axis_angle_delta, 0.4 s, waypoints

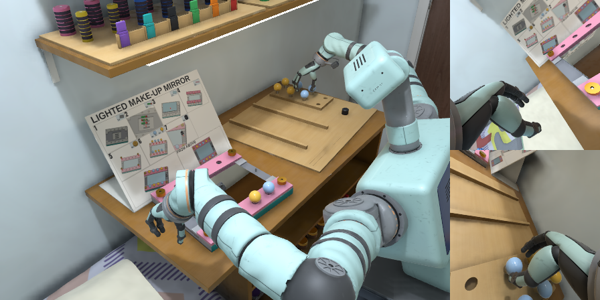R 629 -513 74, 0 0 -100, 82 57 0, 43, tips 13 12 104, 18 67 105, 3 67 105. L 467 425 137, 0 0 -100, -100 -8 1, 42, tips 12 -12 104, 18 -66 105, 3 -67 105. Base. Camera -12 802 754, 53 -64 -56, -79 -61 -5

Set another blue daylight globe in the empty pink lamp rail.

right position: -0.1 0.0 -1.5; rotation: 0.60 -0.73 0.33 0.1; gripper: 4.2; thumb: 0.0 0.1 0.0; index: 0.0 -0.2 0.0; middle: 0.0 -0.1 0.0
left position: 0.0 0.0 0.0; gripper: 4.2; thumb: 0.0 -0.1 0.0; index: 0.0 0.0 0.0; middle: 0.0 0.0 0.0
base: 0.0 0.0 0.0
